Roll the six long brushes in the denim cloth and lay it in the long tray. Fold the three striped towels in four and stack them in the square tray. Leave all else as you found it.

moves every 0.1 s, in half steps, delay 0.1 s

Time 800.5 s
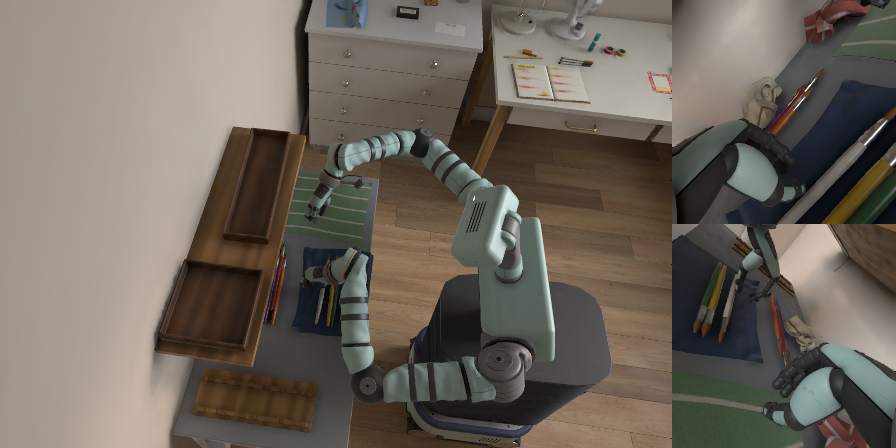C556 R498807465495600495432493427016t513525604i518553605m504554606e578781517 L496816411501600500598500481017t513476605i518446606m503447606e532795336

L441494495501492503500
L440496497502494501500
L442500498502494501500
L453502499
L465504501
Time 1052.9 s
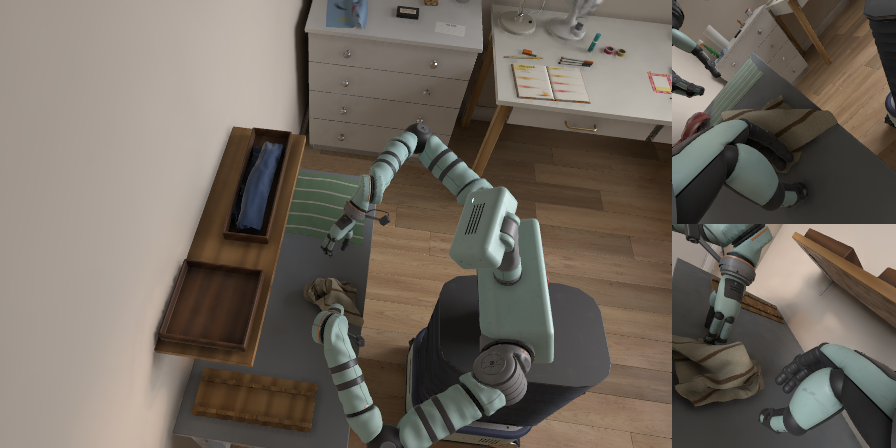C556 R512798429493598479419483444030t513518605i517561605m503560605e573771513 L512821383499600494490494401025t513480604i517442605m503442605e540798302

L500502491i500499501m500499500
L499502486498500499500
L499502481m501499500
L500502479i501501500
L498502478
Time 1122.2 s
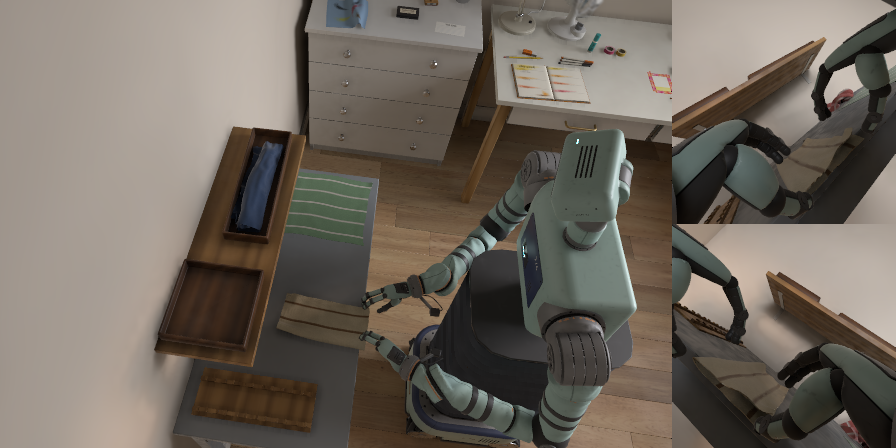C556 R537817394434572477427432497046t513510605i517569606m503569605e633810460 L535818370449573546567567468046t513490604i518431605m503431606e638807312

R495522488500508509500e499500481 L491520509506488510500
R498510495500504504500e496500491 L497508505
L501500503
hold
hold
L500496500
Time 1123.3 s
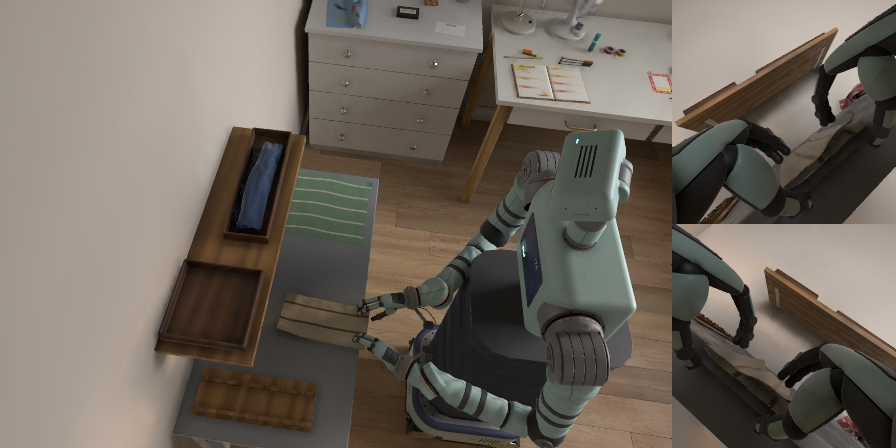C556 R534823392429568480431428501046t513510605i517569606m503569605e633810455 L531823371441568544565572475046t513490604i518431605m503431606e637808315

R490498501 L492498502
R492498502 L490498501
R492498502 L490496501
R490496501 L492494502
R490494501 L492494502
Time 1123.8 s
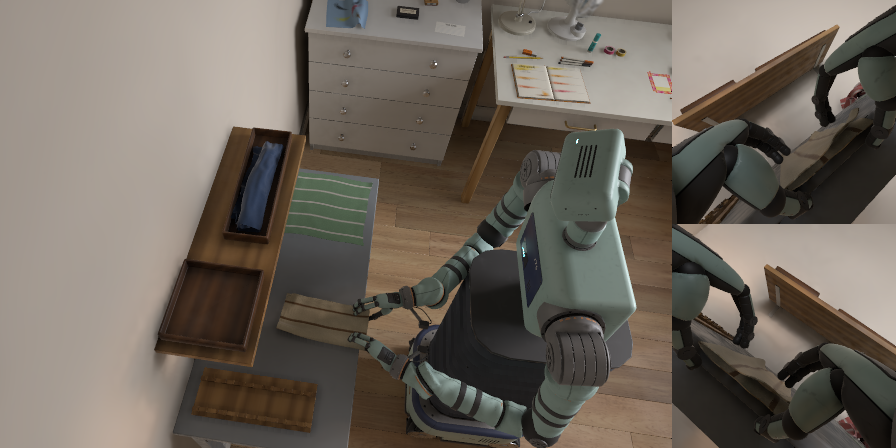C556 R531823392429568480431428501046t513510605i517569606m503569605e630809454 L528823371441568544565572475046t513490604i518431605m503431606e634808315

R494492503 L492492502
R499488502 L496490503
R500486500 L502488501
R500486500 L503486499
R502486501 L500484500
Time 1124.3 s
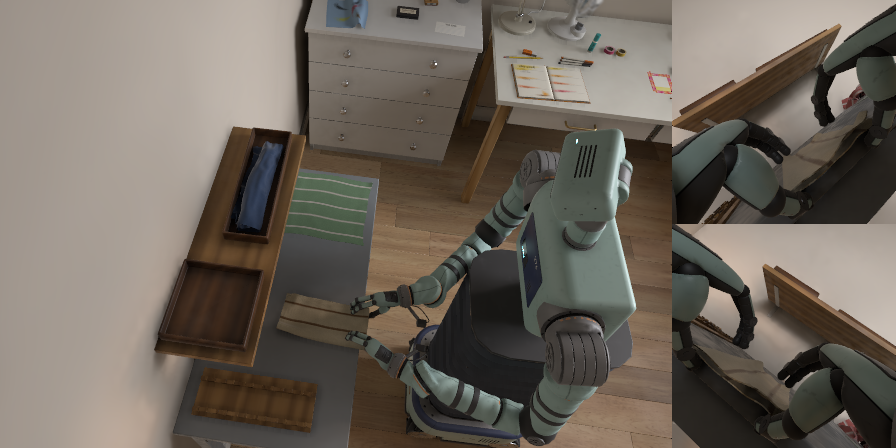C556 R529821392429568480431428501046t513510605i517569606m503569605e629809454 L526821372441568544565572475046t513490604i518431605m503431606e633808317

R502486501 L500486500
R502486501 L502486501
R502486501 L502488501
L502492501
hold
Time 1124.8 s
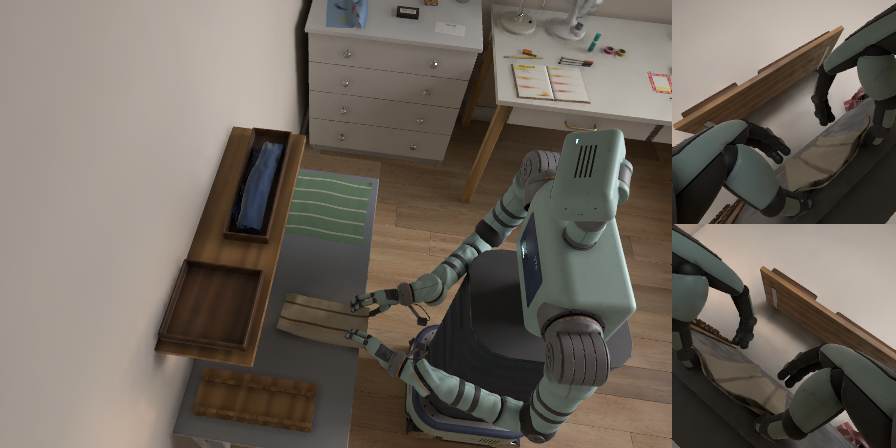C556 R529818392429568480431428501046t513510605i517569606m503569605e629809454 L526818372441568544565572475046t513490604i518431605m503431606e633809318

hold
Rt500503500i500498500m500497500 Lt500497500i500502500m500503500
Rt500506500i500495500m500495500 Lt500494500i500505500m500506500
Rm500495500
Rt500505500i500495500m500495500 Lt500495500i500505500m500506500
Rt500504500i500494500m500495500 Lt500499500i500505500m500506500
Rt500504500i500494500m500495500 Lt500501500i500505500m500506500
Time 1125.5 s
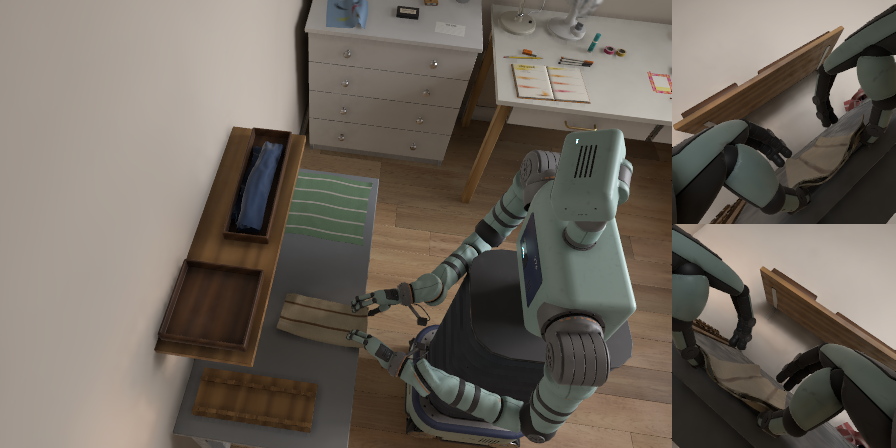C556 R529818392429568480431428501036t513515605i517564606m503563605e629809454 L526818372441568544565572475037t513486604i518436605m503437606e633809318

Rt500504500i500494500m500494500 Li500505500m500506500
Rt500505500i500494500m500494500 Li500506500m500506500
Rt499500500i500494500m500494500 Li500506500m500506500
Ri500494500m500494500 Li500506500m500506500
Ri500493500m500494500 Li500506500m500506500
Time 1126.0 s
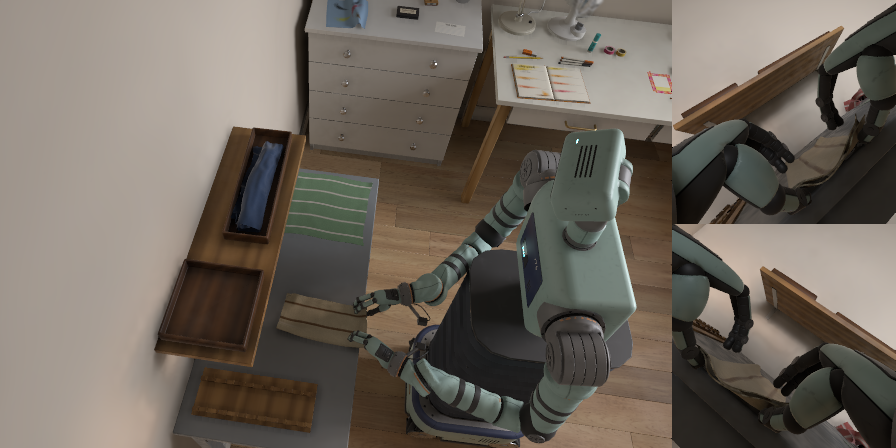C556 R529818392429568480431428501024t513518605i517555606m503555606e629809454 L526818372441568544565572475029t513486604i518444606m503446606e633809318

Ri500493500m500494500 Li500506500m500506500
Ri500493500m500494500 Li500506500m500506499
Ri500493500m500494500 Li500506500m500506499
Ri500493499m500494500 Li500506500m500506500
Ri500493498m500494499 Li500507499m500505500
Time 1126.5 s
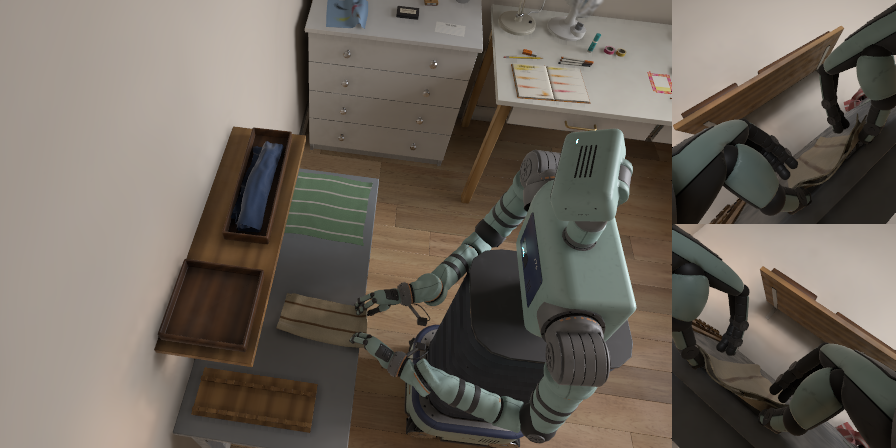C556 R529818392429568480431428501016t513517605i517546606m503546606e629809454 L526818372441568544565572475020t513486604i518452606m503455605e633809318

Ri500494498m500494499 Li500507499m500505500
Rt500506499i500499499m500499499 Li500506498
Rt501512498i500497499m500499499 Lt500492499i499502499m500501499
Rm500499499 Lt500494500i500502499m500501500
Rt501510498 Lt500491500m500501500
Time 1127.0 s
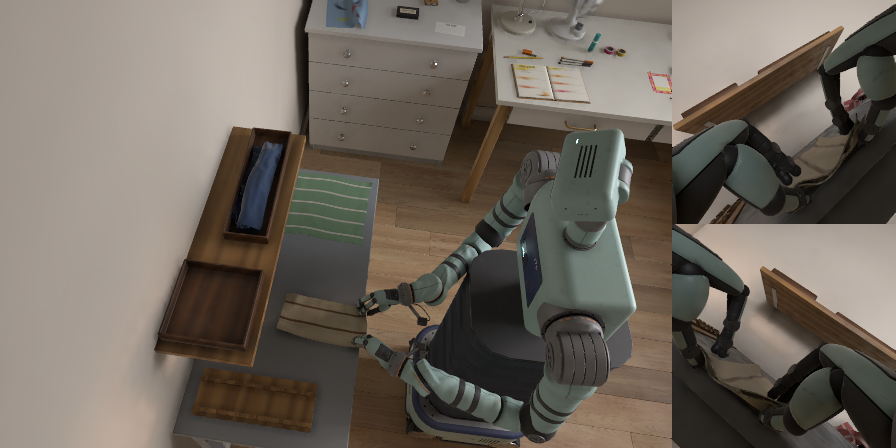C556 R529818392429568480431428501007t513520604i517539604m503541605e629809454 L526818372441568544565572475011t513485604i518463604m503461605e633809318

Rt500507498i499496498m500498499 Lt500491499i500501499m500502499
Rt500508498i499495497m500497499 Lt500488498i500501499m500503498
Rt500509498i499494497 Lm500503499
Rt501510498m501496499
Rt501511497i499493497
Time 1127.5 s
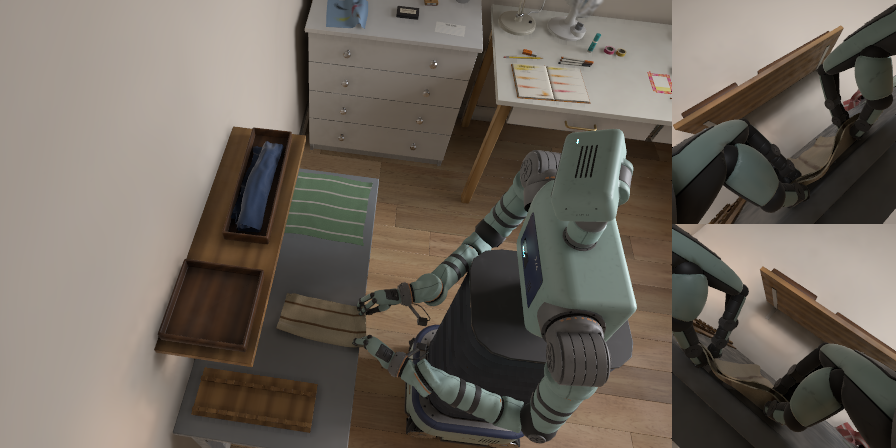C556 R529818392429568480431428501000t513526604i517538604m503539604e629809454 L527818371442568544565572475002t513481604i517468601m503464604e634809318

Rt501512496i499492496 Lt500490498i500499500
Rt501513496i499490496m500495498 L504496500t500491499
Rt502514495m500495497
R504498500t502515495i500490495 Lt500491498
Rt501516495m501493497 L503498502t500491498
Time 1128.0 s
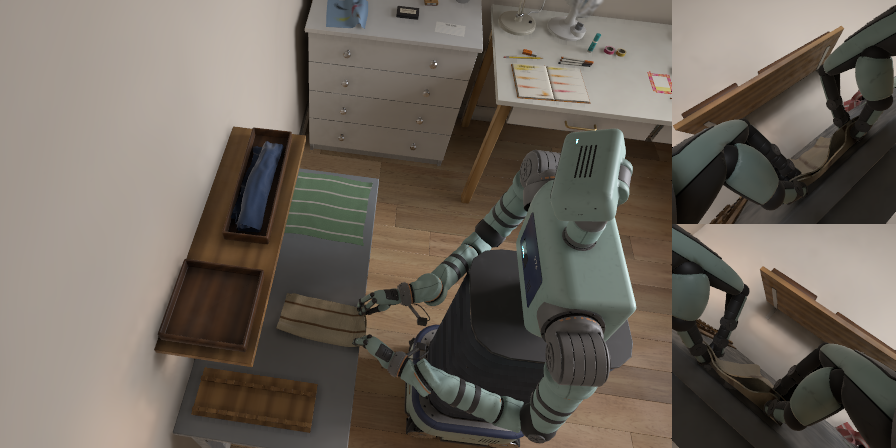C556 R529818392429568480431428501000t513527604i518537604m503539605e629809454 L526818372441568544565572475001t513479605i517467602m503465604e634809318

R504496500
L504496500t500491498
hold
R504498500t500516495 L504498500
hold
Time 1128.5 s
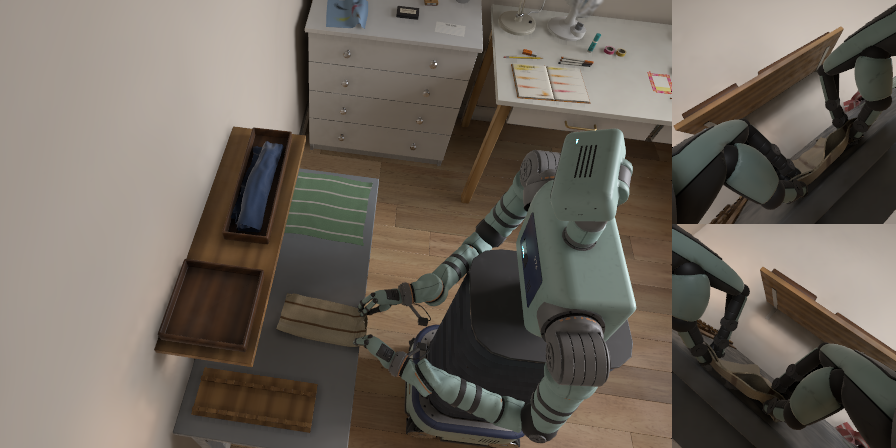C556 R530818392429568480431428501000t514527604i520537604m506539606e629809454 L527818372441568544565572475001t513479605i517467602m503465604e634809318

Ri496491496
R504496500 L503496499
L504496500
hold
hold
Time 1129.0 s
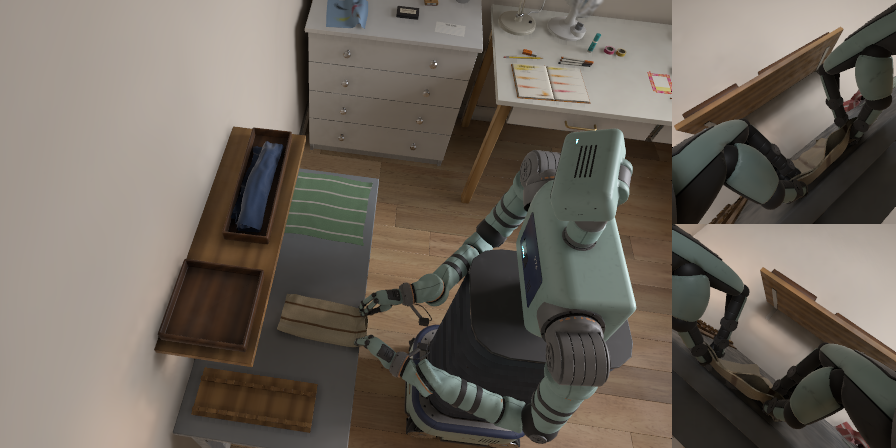C556 R531818392429568480431428501000t514527604i518537604m506538606e630809454 L527818371441568544565572475001t513479605i517467602m503465604e635809318

R502498501
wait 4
R499484502 L499486502500498500500
R496470503499498497500 L495470502501496498500
R493454505499494497500e476494519 L492454502499496497500
R486442508499494497500e464492524 L488442505497494496500e485506535
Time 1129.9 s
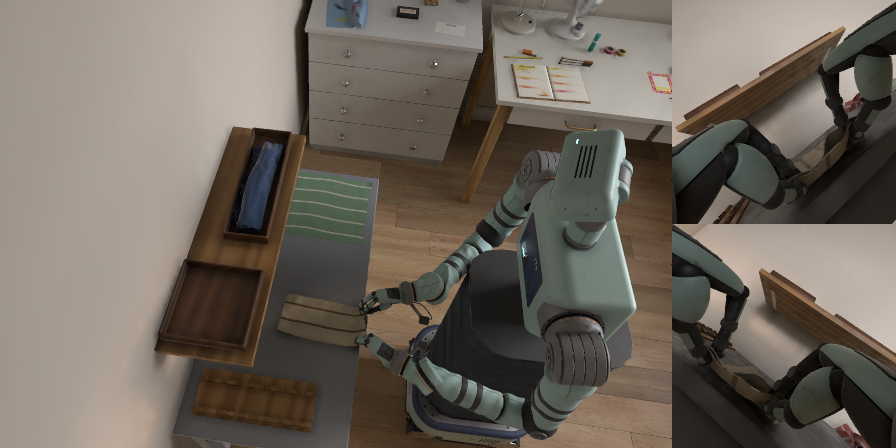C556 R530815392430568480430429500000t514527604i518537604m506538606e629809454 L527815372441568544565572477001t513479605i517467602m503465604e635809321

R481436510500494496500 L483436506498494495500e470504522
R477434508499496493500 L478436506498496492500e456504512
R475436509500498491500e449484506 L474434506498498492500e442500502
R472438510501500489500e435476514 L471436507498498492500e429496488
R472436510501500489500e423468524 L470438509496500491500e419490480
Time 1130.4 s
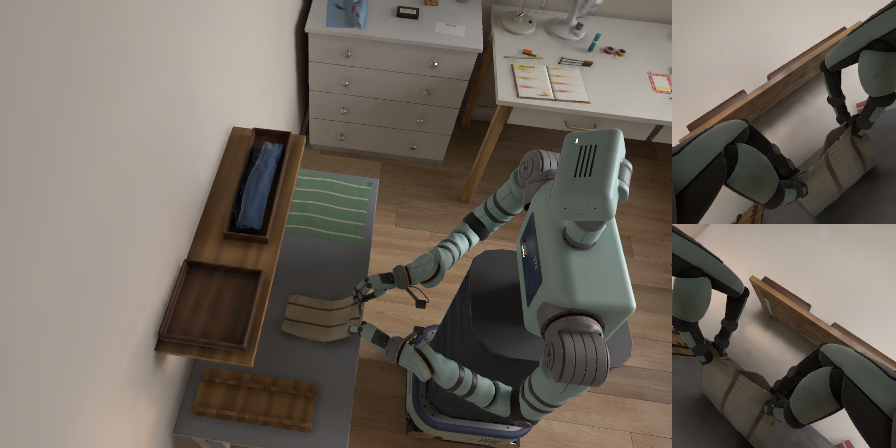C556 R524799395435572476426433497000t514527604i518537604m506538606e617806459 L521799373444572540571567477001t513479605i517466602m503465604e626810327

R470438509500500491500e420460524 L471438511496500491500e413484475
R469438510500500491500e426458518 L471438511498500492500e410478473
R471436511500500488500e439464503 L472436510498500492500e412474486
R472436510500500488500e450468491 L472436510497500489500e417472505
R474436511500500491500e447460496 L474436511497500489500
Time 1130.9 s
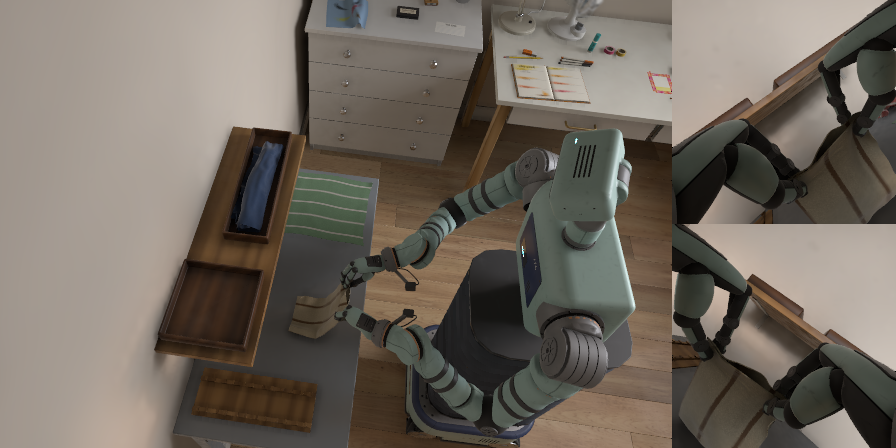C556 R516783397443579477420441497000t514527604i518537604m506538606e598797463 L513783376451578538576560476001t513479605i517466602m503465604e603805321

R475436511500500491500e443452505 L475436511496500491500
R476436514501500489500e446454498 L476434514496500491500
R478434515500500488500e455460486 L479434513497500489500
R479434513500500488500e458458486 L482434513497500489500
R482436513501500489500e452444501 L482434513497500489500
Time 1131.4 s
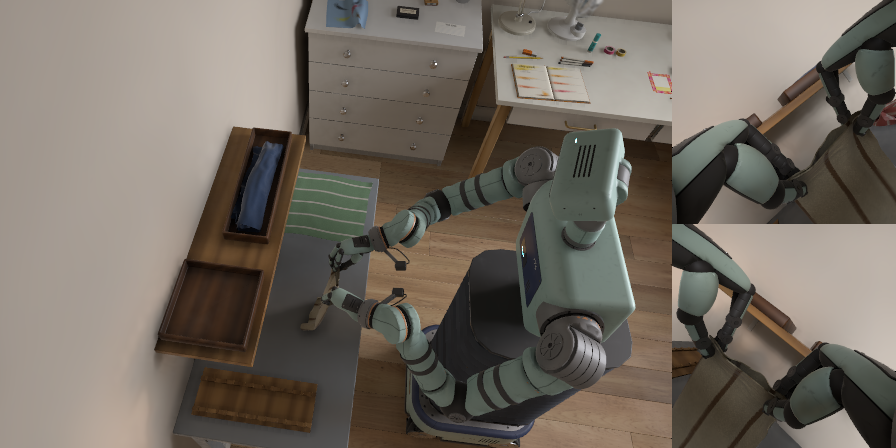C556 R508765401452585477413450496000t514527604i518537604m506538606e582783461 L505765379460585535583550474001t513478605i517466602m503465604e578793329

R484438512500500491500e455442507 L482438513496500491500
R487450511500502491500e469456499 L487452511497500494500
R492464507 L492464507498500495500
R496480503501500498500 L498480503
L502492501
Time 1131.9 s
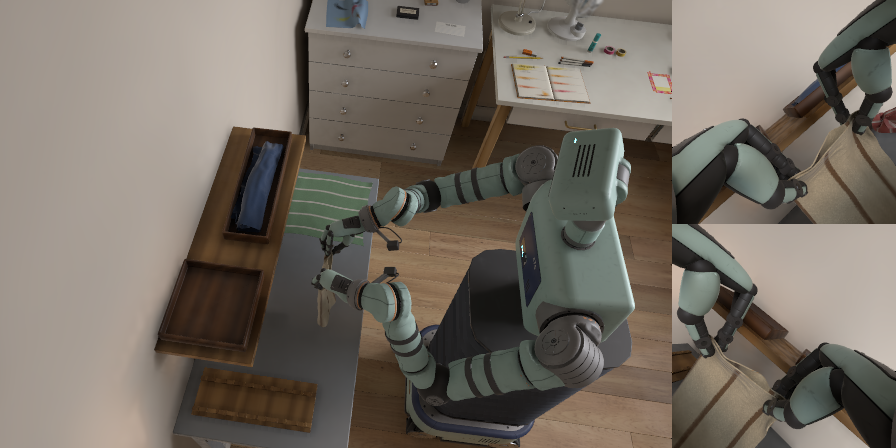C556 R504753403459588478410457497000t514527604i518537604m506538606e574773461 L501753382466588533586543472001t513478605i517466602m503465604e569784334

L503496499
hold
hold
hold
hold
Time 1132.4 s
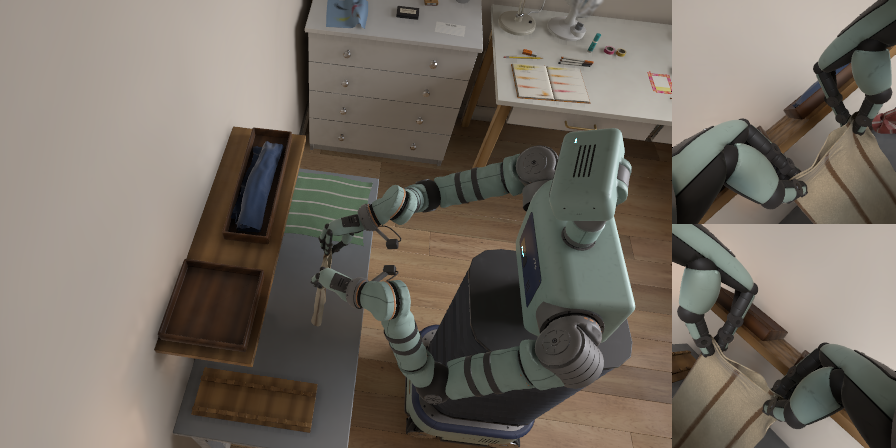C556 R504753403459588478410457496000t514527604i518537604m506538606e574773460 L501752382467588533586543472000t513478605i517466602m503465604e568784334

hold
hold
hold
hold
hold
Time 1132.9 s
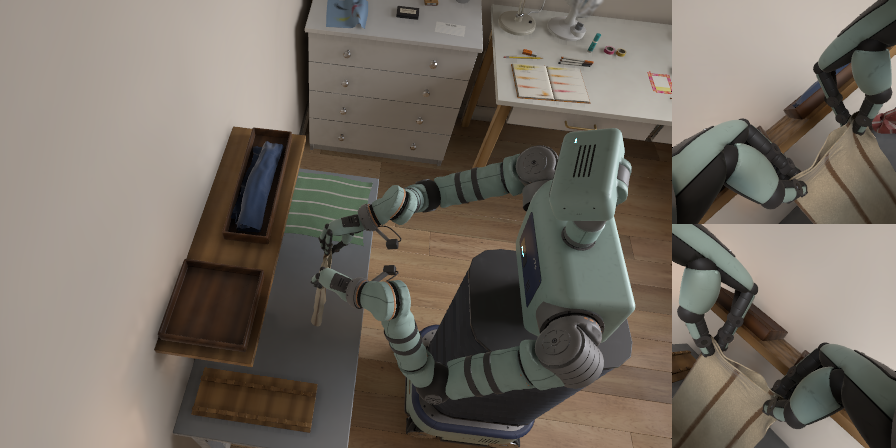C556 R504753403459588478410457496000t514527604i518537604m506538606e574773460 L501752382467588533586543472000t513478605i517466602m503465604e568784334

hold
hold
hold
hold
hold
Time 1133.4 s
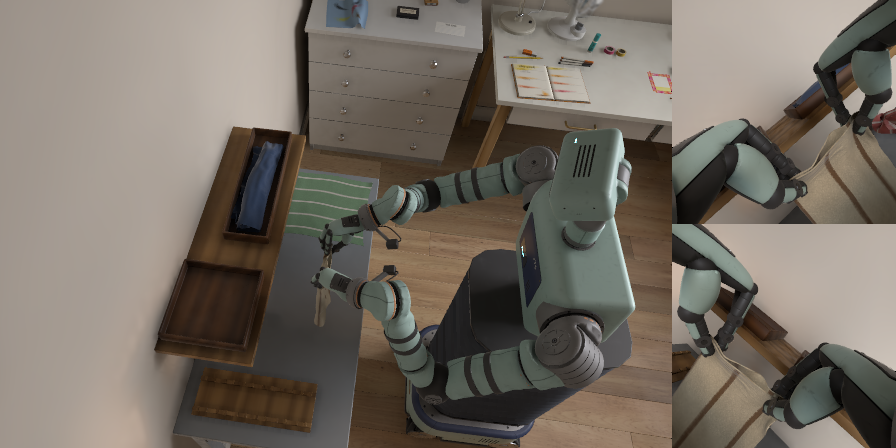C556 R504753403459588478410457496000t514527604i518537604m506538606e574773460 L501752382467588533586543472000t513478605i517466602m503465604e568784334

hold
hold
hold
hold
hold
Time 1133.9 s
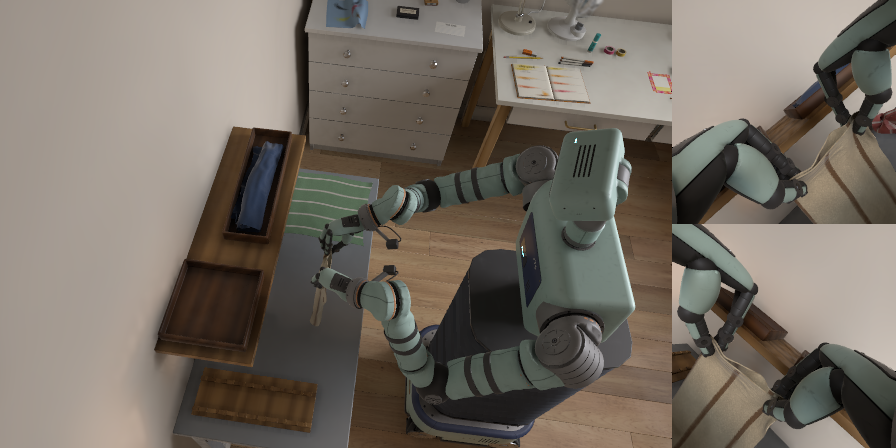C556 R504753403459588478410457496000t514527604i518537604m506538606e574773460 L501752382467588533586543472000t513478605i517466602m503465604e568784334

hold
hold
hold
R503484502 L502484501
R502470505 L503470504
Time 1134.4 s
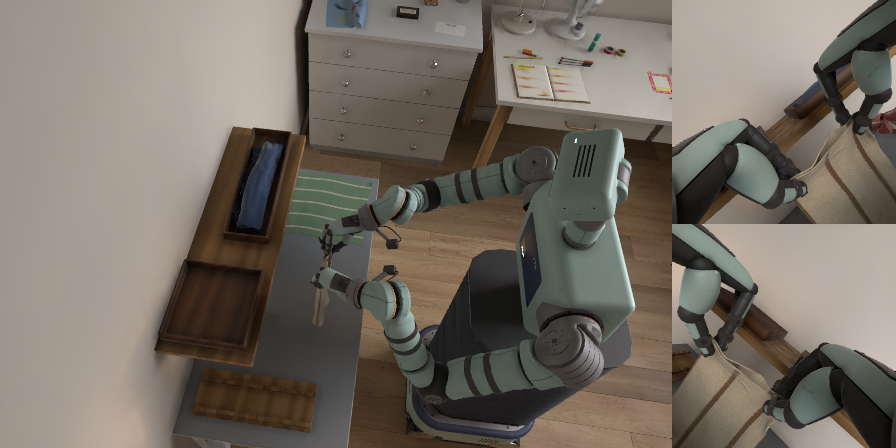C556 R504753403459588478410457496000t514527604i518537604m506538606e574773460 L501752382467588533586543472000t513478605i517466602m503465604e568784334

R501454507 L501454507
R500440509 L500442509
R500428512499500502500 L499430511
R499422513 L500422512501500503500
R499422513 L500420512
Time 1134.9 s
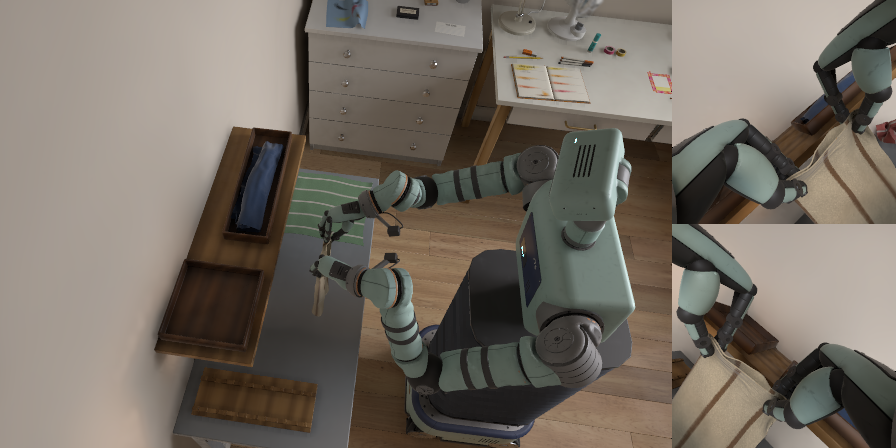C556 R503740405459588478410457496000t514527604i518537604m506538606e570766458 L500740383467588533586543472000t513478605i517466603m503465604e561775338

R500422512 L500422512
R499420511501500503500 L499422511
R499420511 L499420511
R500422512e484440500 L501420510501500503500
R501422510498502503500 L501422510
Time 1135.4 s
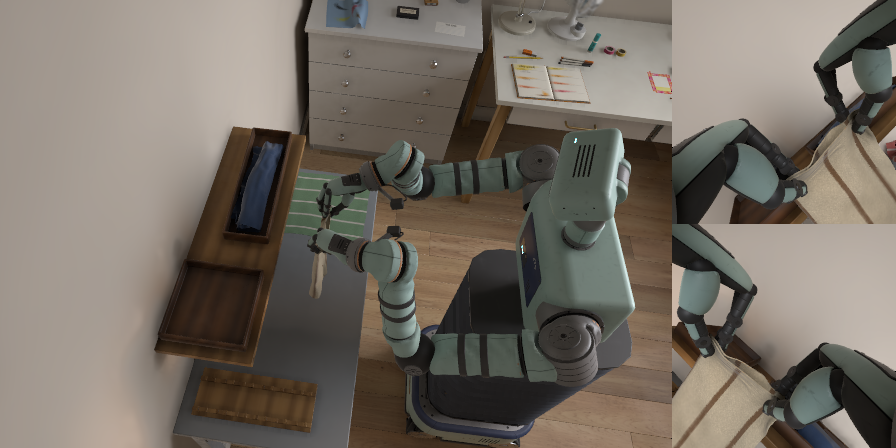C556 R502719408458588478410456496000t514527604i518537604m506538606e564751455 L499719387466588533586543472000t513478605i517466603m503465604e553757343

R499420511 L500422509500500504500
R500420509501500503500 L501422507
R500422509 L501422507501500503500e492434518
R500422509500500504500 L501422507503500504500
R501426510 L501426507t500491498
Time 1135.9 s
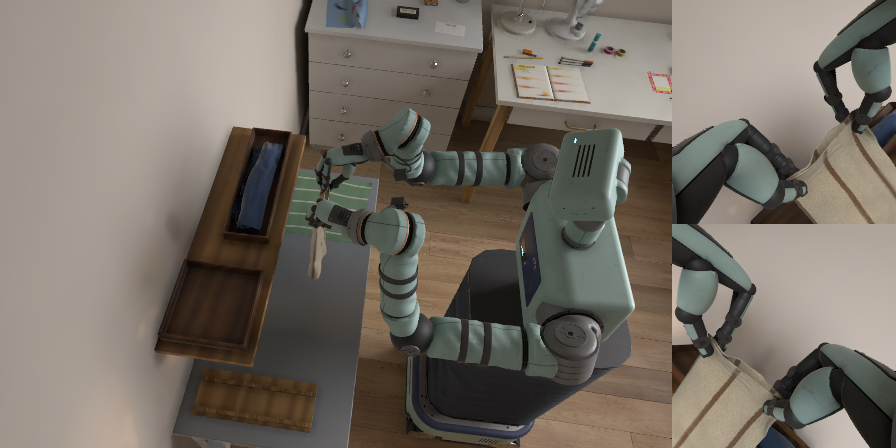C556 R501698411457587478411455497000t514527604i518537604m506538606e561734454 L498698389464587533585545472000t513478605i517466603m503465604e549739348

R502434508 L501434507501498503500t500489497i500503499
R502450505 L502450505t500487497i499504498m501501499
R503464504501500503500 L503464502501500503500t501486496m501502498
R503480502 L503480499t500488497m500502499
Lt500493498i501502499m499500500
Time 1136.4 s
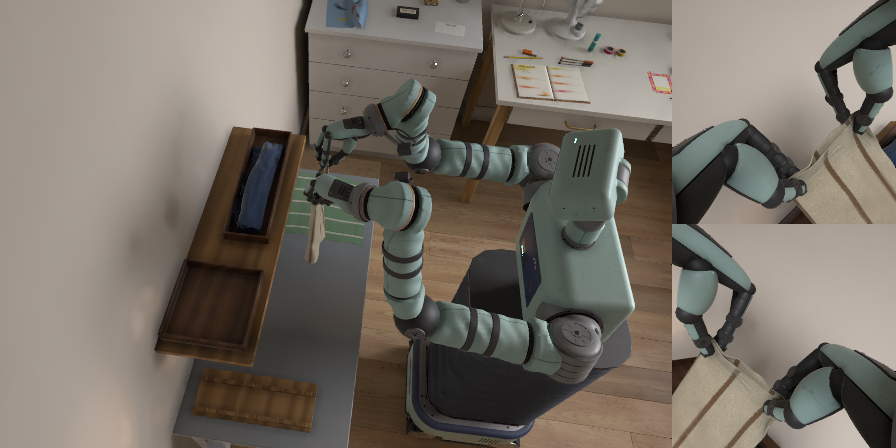C556 R501683413455586478412453496000t514527604i518537604m506538606e561721452 L497683391463586534584547473000t513477605i516464603m504465604e549724350

hold
hold
hold
Lm501501500
hold
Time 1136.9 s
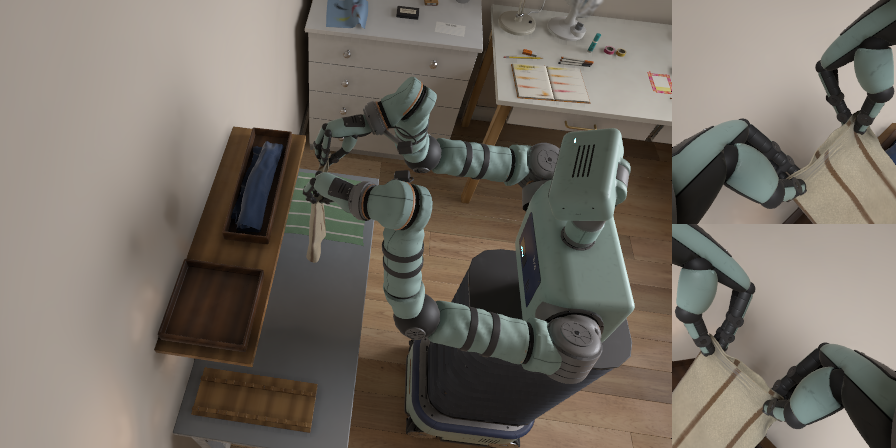C556 R500682413454586478412453496000t514527604i518537604m506538606e561720453 L497682391462586534584547473000t513477604i517463603m503464604e549724350

R504498500 L504498500
Lm500501499
L504496500
hold
hold
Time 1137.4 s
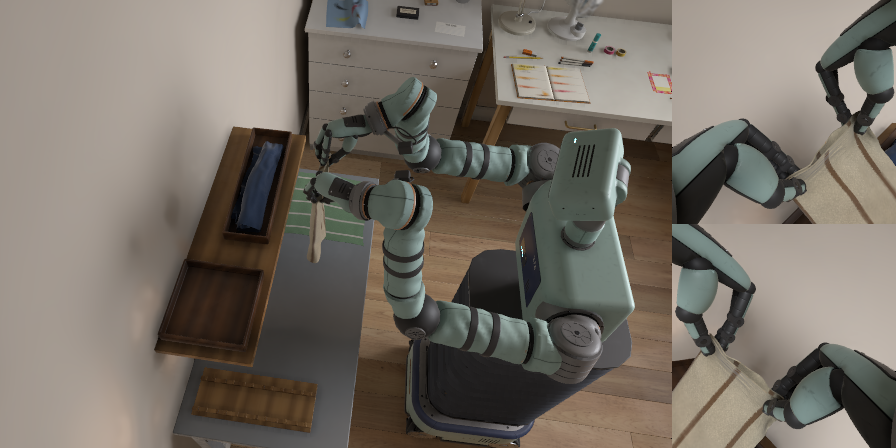C556 R500683413454586478412453496000t514527604i518537604m506538606e561720453 L497682391462586534584547473000t513476604i517463603m504464604e549724350

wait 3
B502503500
B508510500
B517521500
L493502487 B525531500
B531539500
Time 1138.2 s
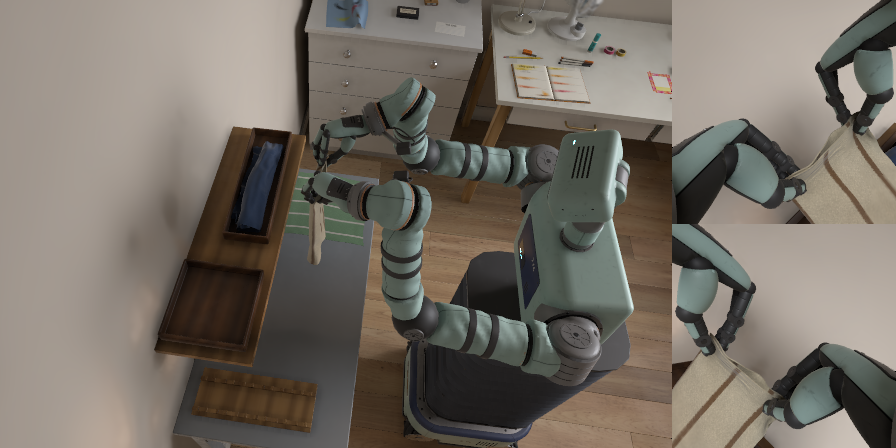C556 R498682411454586477412452497000t514527604i518537604m506538606e557720448 L495681389462586533584548473000t513476604i517463603m503464604e545724345

B535544500
B537547500
B537546500
B534542500
B529536500
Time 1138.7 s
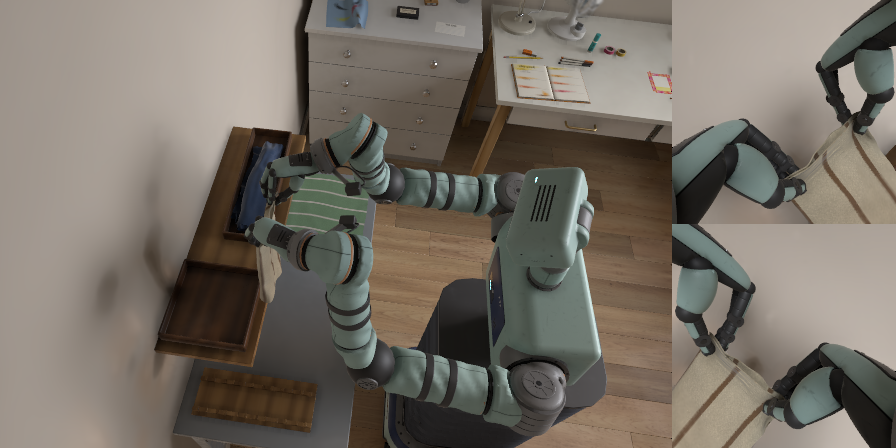C556 R472683384455586478412453496000t514527604i518537604m506538606e532720423 L469683362462586534584547473000t513476604i517463603m503464604e520724320

B522528500
B514518500
B506508500
hold
hold
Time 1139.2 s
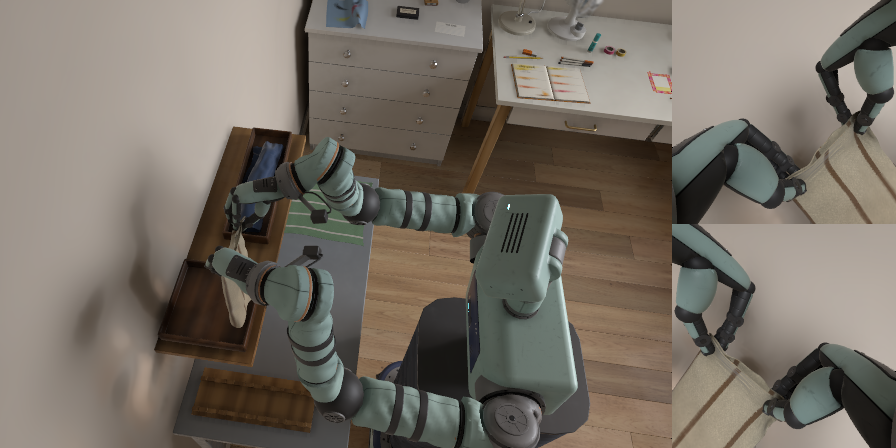C556 R462683374455586478412453496000t514527604i518537604m506538606e524720415 L459683352462586534584547473000t513476604i517463603m503464604e512724313

hold
hold
hold
hold
hold
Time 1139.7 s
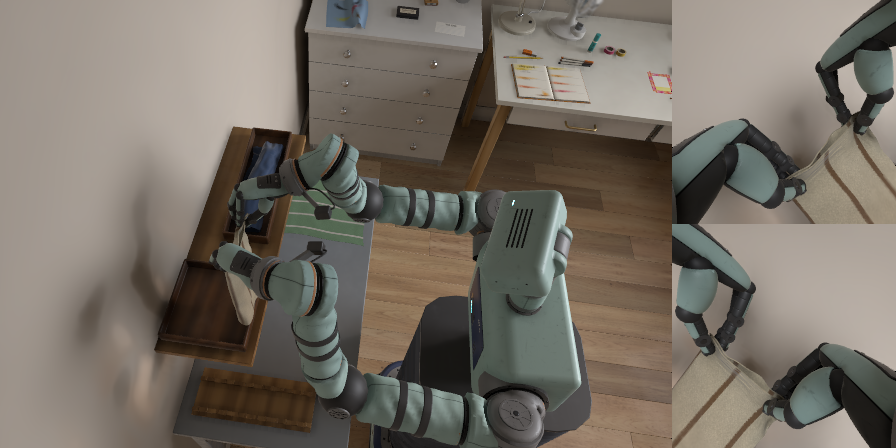C556 R463683376455586478412453496000t514527604i518537604m506538606e524720415 L460683354462586534584547473000t513476604i517463603m503464604e512724312

hold
hold
hold
hold
hold
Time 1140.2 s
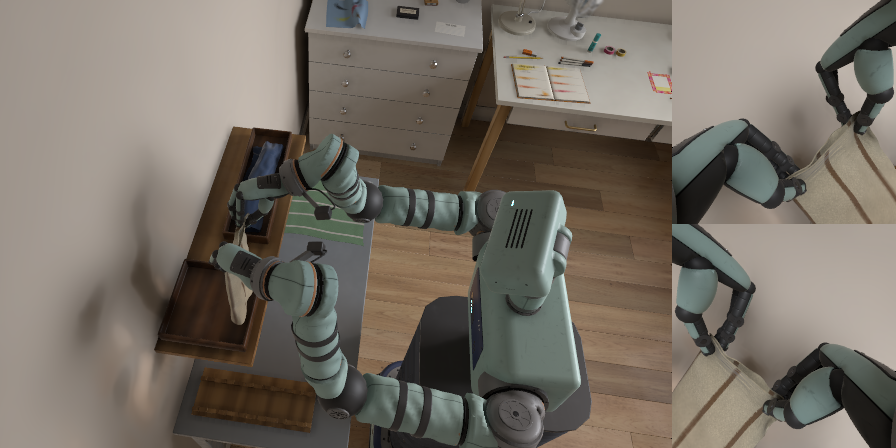C556 R464682376454586478412453497000t514527604i518537604m506538606e524720415 L460682354462586534584547473000t513476604i517463603m503464604e512724312

R503498499
hold
hold
hold
hold
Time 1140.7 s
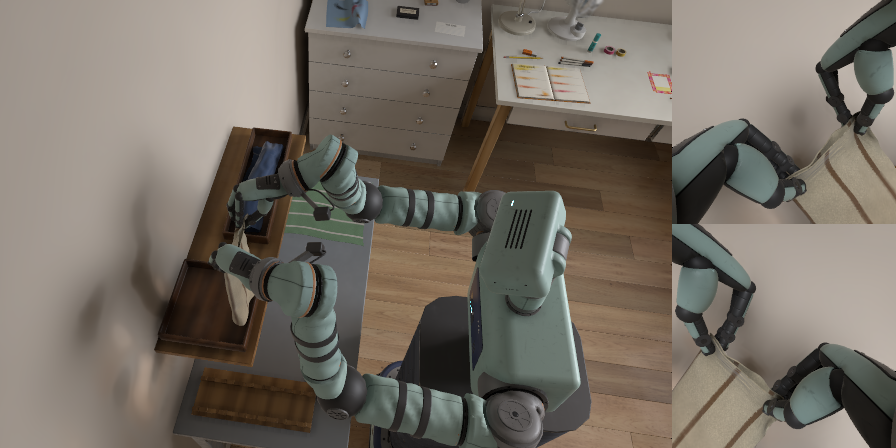C556 R463683375454586478412453497000t514527604i518537604m506538606e524720415 L460682354462586534584547473000t513476604i517463603m503464604e512724312

L503498499
hold
hold
hold
hold
